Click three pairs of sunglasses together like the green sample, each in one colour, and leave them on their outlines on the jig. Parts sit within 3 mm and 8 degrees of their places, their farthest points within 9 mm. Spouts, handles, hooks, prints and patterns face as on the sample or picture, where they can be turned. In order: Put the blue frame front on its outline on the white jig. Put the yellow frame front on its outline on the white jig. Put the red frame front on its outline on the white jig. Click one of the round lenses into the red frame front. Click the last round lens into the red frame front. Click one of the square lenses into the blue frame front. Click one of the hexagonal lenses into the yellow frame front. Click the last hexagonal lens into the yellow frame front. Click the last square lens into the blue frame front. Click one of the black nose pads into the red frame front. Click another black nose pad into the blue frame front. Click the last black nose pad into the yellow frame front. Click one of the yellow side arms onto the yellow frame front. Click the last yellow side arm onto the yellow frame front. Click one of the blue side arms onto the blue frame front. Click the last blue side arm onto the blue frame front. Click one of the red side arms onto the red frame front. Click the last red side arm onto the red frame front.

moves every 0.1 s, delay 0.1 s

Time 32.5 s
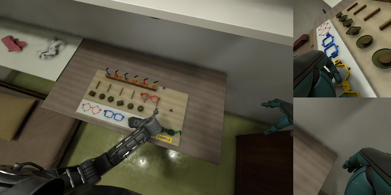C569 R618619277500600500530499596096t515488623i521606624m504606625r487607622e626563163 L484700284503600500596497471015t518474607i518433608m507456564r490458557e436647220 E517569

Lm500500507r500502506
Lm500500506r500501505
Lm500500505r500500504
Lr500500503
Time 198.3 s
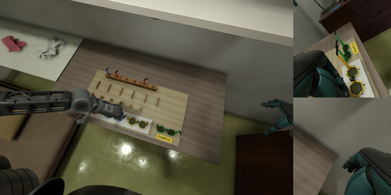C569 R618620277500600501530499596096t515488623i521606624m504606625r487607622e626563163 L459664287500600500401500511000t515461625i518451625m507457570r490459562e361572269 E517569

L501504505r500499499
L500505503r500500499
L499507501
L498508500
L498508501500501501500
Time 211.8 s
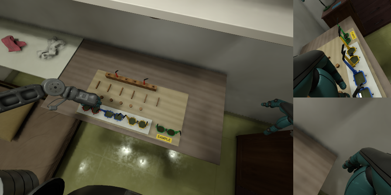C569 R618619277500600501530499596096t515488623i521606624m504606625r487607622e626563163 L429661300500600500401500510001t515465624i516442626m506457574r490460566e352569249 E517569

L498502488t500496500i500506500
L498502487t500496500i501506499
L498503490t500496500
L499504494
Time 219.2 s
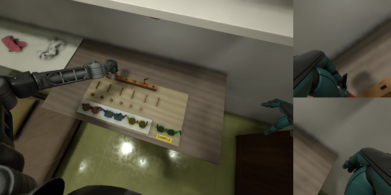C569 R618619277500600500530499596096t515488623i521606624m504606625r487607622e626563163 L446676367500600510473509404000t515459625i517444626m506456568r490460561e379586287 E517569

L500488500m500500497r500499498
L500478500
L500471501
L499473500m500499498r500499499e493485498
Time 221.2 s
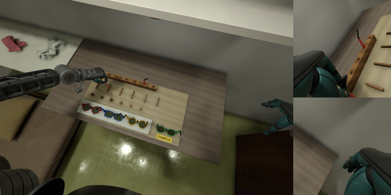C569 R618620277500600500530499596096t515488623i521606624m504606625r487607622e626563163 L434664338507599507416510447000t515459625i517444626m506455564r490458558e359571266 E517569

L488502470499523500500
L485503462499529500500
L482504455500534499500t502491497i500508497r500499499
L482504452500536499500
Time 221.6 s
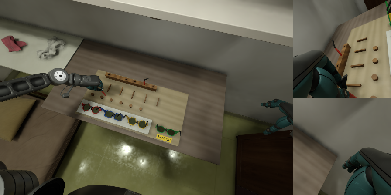C569 R618620277500600500530499596096t515488623i521606624m504606625r487607622e626563163 L428665324509599504402510481000t515459625i516444626m506455564r490458558e356571259 E517569

L483505456500534499500
L486505463499528500500
L490504474499520501500
L495502486499511501500
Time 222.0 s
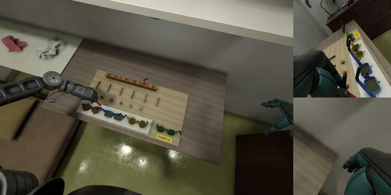C569 R618620277500600500530499596096t515488623i521606624m504606625r487607622e626563163 L423666309511599500403511519000t516459625i516444625m506455564r490457557e355570256 E517569

hold
hold
hold
hold
L500502499500501500500
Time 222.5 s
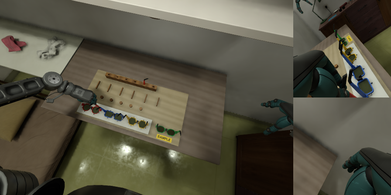C569 R618620277500600500530499596096t515488623i521606624m504606625r487607622e626563163 L422666307510599499403510523000t516459625i516444625m506455564r490457557e355570256 E517569

L499504498501502500500
L498505497501502500500
L498504498500502500500
L499504498500502500500
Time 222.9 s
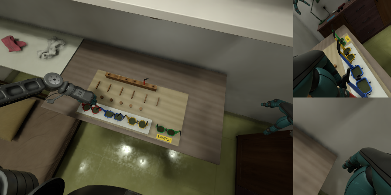C569 R618620277500600500530500596096t515488623i521606624m504606625r487607622e626563163 L422668307511599499404510526000t516459625i516444625m506455564r490457557e355570257 E517569

L499505498500502500500
L499505498500502501500
L499505499
L500504500
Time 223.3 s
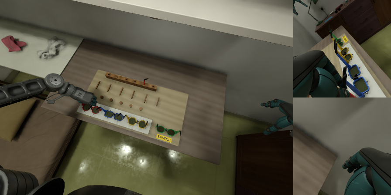C569 R618620277500600500530499596096t515488623i521606624m504606625r487607622e626563163 L421670306510600499404510528000t516459625i516444625m506455564r490457557e355571258 E517569

L500505499
L500504499
L500505500
L500504501
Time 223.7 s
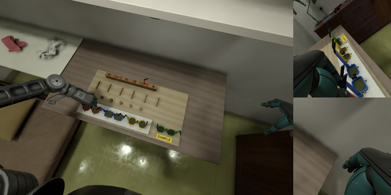C569 R618620277500600500530499596096t515488623i521606624m504606625r487607622e626563163 L421672306510600499405510528000t516459625i516444625m506455564r490457557e356571259 E517569

L500505500
L500503500
L500502500
L500502500
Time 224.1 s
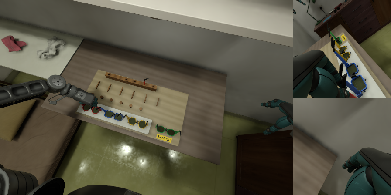C569 R618620277500600501530499596096t515488623i521606624m504606625r487607622e626563163 L421673306510600499404510528000t516459625i516444625m506455564r490457557e356572259 E517569

hold
L500501499
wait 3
Lt501494498i501506498
Lt500498499i500502499
Lt500501500i500499500
Lt500503500i499497500
Lt500505500i499495500
Lt500510500i499492500m500500502r500502504
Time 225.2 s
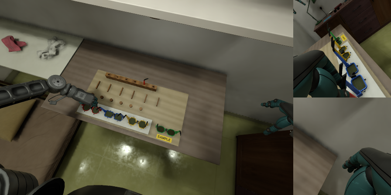C569 R618620277500600500530499596096t515488623i521606624m504606625r487607622e626563163 L421673306510600499404510528000t515461625i516442625m506455564r490457557e356572259 E517569

Lt500507500i500496500m500503505r500502506
Li500499500m500501504r500502506
L500498500r500501505
L500487500m500500502
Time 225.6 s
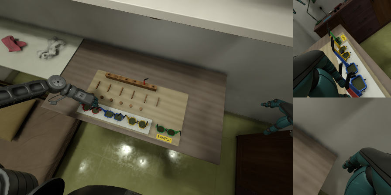C569 R618620277500600500530499596096t515488623i521606624m504606625r487607622e626563163 L421673306510600499404510528007t515469625i516437625m506457568r490459563e356572259 E517569

L500477501m500500502
L500474500501496502500m500500502
L501478499500492504500m500500502
L501484496500488506500m500500502
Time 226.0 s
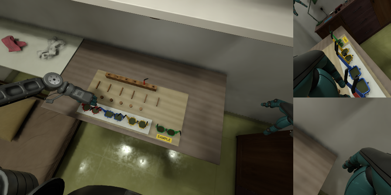C569 R618620277500600501530499596096t515488623i521606624m504606625r487607622e626563163 L421666306509600500404509527007t515469624i515437625m506457570r490460566e354570255 E517569

L501489495499486507500m500500502e495497481
L501494496500490505500m500500502e497499486
Lm500500502e499501494
Lm500499502
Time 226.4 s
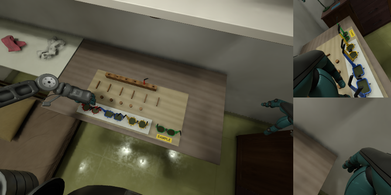C569 R618619277500600500530500596096t515488623i521606624m504606625r487607622e626563163 L421661304500600500401500511007t515469624i515437625m507457573r490460566e352568248 E517569

hold
hold
L499501495t499495500i500505500
L498502490
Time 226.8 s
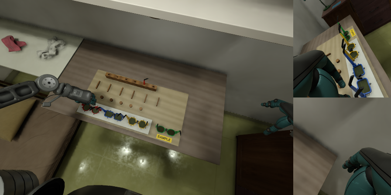C569 R618619277500600500530499596096t515488623i521606624m504606625r487607622e626563163 L421661304500600500401500510007t515469625i515437625m507456575r490460566e352568248 E517569

L496503487499500500500t500495500i501505500
L496502487t500495500i500505500
L497502487t500495500i500505500
L497502488t500495500i501506500
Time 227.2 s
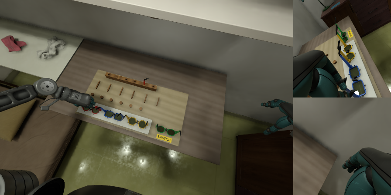C569 R618619277500600501530499596096t515488623i521606624m504606625r487607622e626563163 L420662299500600500401500510000t515461625i516445626m507456575r490460566e351567244 E517569

L498504491t500497500
L499504497t500494498i501507498m500500499
L500505500t501488496i502512496m500500497r500499498
L500504501t501489496r500500497
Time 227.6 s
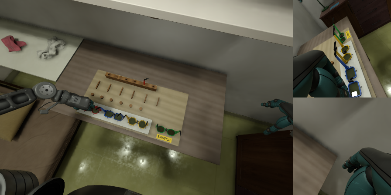C569 R618619277500600500530499596096t515488623i521606624m504606625r487607622e626563163 L419663297500600499401501510000t515459624i517448626m507456573r490460565e351567243 E517569

L500503503t501490497i502510497m500500497r500500497
L501502505t501492497i501507497m500500497r500500497
L502502507t501491497i501508497m500500497
L502503507m500500497r500499498
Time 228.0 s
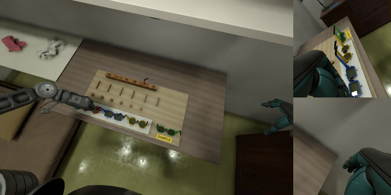C569 R618620277500600501530499596096t515488623i521606624m504606625r487607622e626563163 L420664298501600499401501510000t515461625i517451625m507456569r490459561e351567244 E517569

L502503507
L501504507
L501506505
L500509502
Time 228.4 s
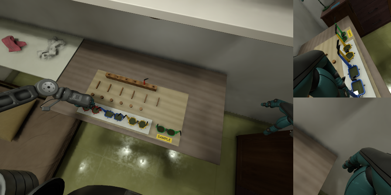C569 R618620277500600500530499596096t515488623i521606624m504606625r487607622e626563163 L420663300501600499401501510000t515461625i517451625m507456567r490459560e352568246 E517569

L499509501m500500501
hold
hold
L501504500i500503499
L501500500t500491498i500501500m500500501r500500502
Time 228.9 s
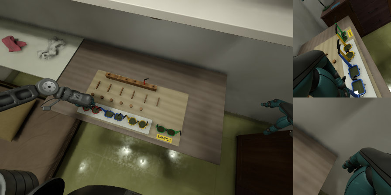C569 R618620277500600501530499596096t515488623i521606624m504606625r487607622e626563163 L420664301501600499401501510000t516462625i518453624m507456568r490459560e352568247 E517569

L501500500t500499498i499492501m500500504r500501504
Lt500505499i498488501m500500505r500501505
Li498489500m500500504r500501504
Lt500505500i499491500
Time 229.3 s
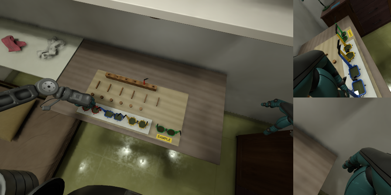C569 R618619277500600500530500596096t515488623i521606624m504606625r487607622e626563163 L420663301500600499401500510000t515462624i517446625m507456572r490460564e352568246 E517569

Li500497500
L500498500t500504500i499497500
L502490501500499500500
L506482504500496500500i500498500
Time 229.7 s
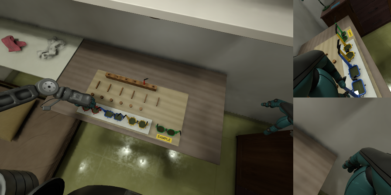C569 R618619277500600501530499596096t515488623i521606624m504606625r487607622e626563163 L421663301500600499401501510007t515469624i515438625m507456574r490460566e351568246 E517569

L519482513500489499500i500499500
L533488522500482499500
L544494530501477499500
L549498533501474499500
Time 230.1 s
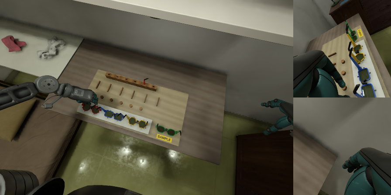C569 R618619277500600500530499596096t515488623i521606624m504606625r487607622e626563163 L429657307501600499400501493009t515470624i515437625m507456574r490460566e353568251 E517569

L547500532501475498500
L544501529501477498500
L541502527502478498500
L540502527502478499500
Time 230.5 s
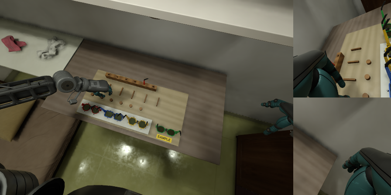C569 R618619277500600500530499596096t515488623i521606624m504606625r487607622e626563163 L445657318502600500407502464009t515470624i515437625m507456574r490460566e357571261 E517569

L540503527502478499500
L543504530501477499500e528521537
L548506532502474498500
L551507534502472499500
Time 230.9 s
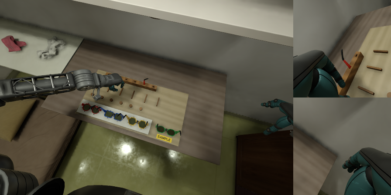C569 R618620277500600500530500596096t515488623i521606624m504606625r487607622e626563163 L464658330503600503424504435009t515470624i515437625m507456574r490460566e370580280 E517569

L552507534503472499500
L550508534503473499500
L548510532502473500500
L540511527502477500500e555522524
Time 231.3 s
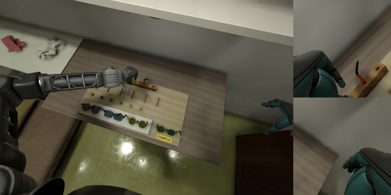C569 R618619277500600500530499596096t515488623i521606624m504606625r487607622e626563163 L482661342502600507449507414009t515470624i515437625m507456574r490460566e384589291 E517569

L532510521502482500500
L516507513501489500500
L506504505
hold
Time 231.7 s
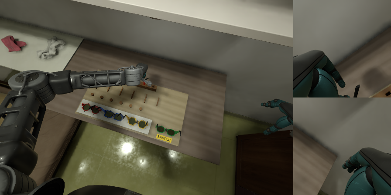C569 R618619277500600500530499596096t515488623i521606624m504606625r487607622e626563163 L495665351501600509472509404009t515470624i515437625m507456574r490460566e402596298 E517569

hold
hold
L500507500501501501500
L500514500
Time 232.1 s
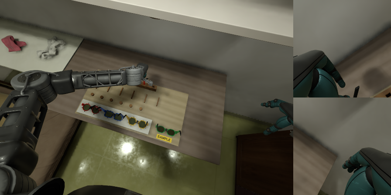C569 R618619277500600500530499596096t515488623i521606624m504606625r487607622e626563163 L495665352500600509473509404009t515470624i515437625m507456574r490460566e403596298 E517569

L500521500
L499523500
L499521500
L500516500
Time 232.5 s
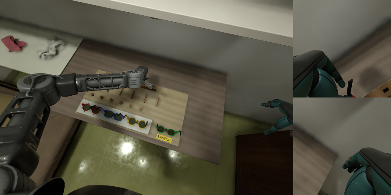C569 R618619277500600500530499596096t515488623i521606624m504606625r487607622e626563163 L495673351500600510472509404009t515470624i515437625m507456574r490460566e404599297 E517569

L501509500
hold
hold
Lt500496500i500504500
hold
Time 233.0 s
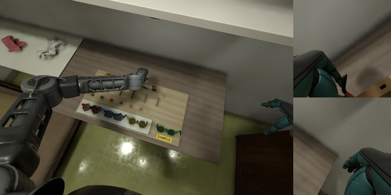C569 R618619277500600500530499596096t515488623i521606624m504606625r487607622e626563163 L495676351500600510472509404009t515470624i515437625m507456574r490460566e405601297 E517569

Lt500496500i500504500
Lt500496500i500505500
Lt500496500
Lt500496500i501505500
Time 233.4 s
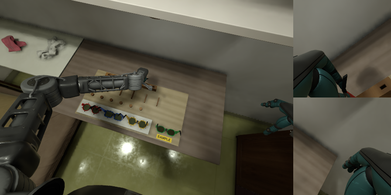C569 R618619277500600500530499596096t515488623i521606624m504606625r487607622e626563163 L495676351500600510472509404000t515465624i516443626m507456574r490460566e405601297 E517569

Lt500496500i501505500
Lt500496500i501505500
Lt500497499i500503499
Lt501493497i501507496m500500497r500500497
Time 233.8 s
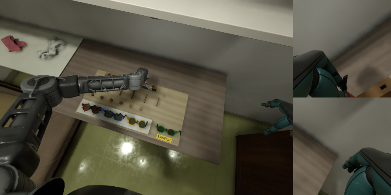C569 R618619277500600501530499596096t515488623i521606624m504606625r487607622e626563163 L495676352500600510472509404000t515462625i516445626m507456574r490460566e405601297 E517569

hold
Lt501489497i501508497m500500497r500500497
Lt501491498m500500497r500500497
L500499500i502510497m500500497
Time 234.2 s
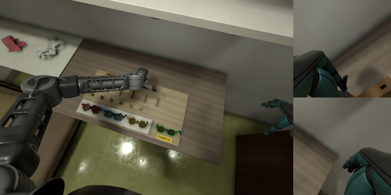C569 R618619277500600500530499596096t515488623i521606624m504606625r487607622e626563163 L495676351500600510472509404000t515461624i516446626m507456570r490460563e405601297 E517569

L500497500i502510497m500500497r500500497
L500488500e497492503
L500478500m500500497r500499498
L500471501
